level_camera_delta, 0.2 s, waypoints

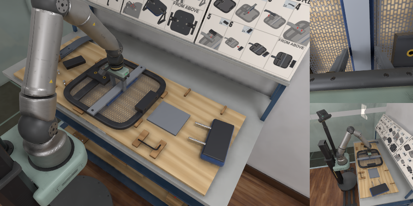R -134 832 851, 4 100 -2, -83 4 55, 56. Base. Camera 1628, 4 74 67, 100 -5 0

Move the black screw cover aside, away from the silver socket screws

R499491501500500500500 B500500500
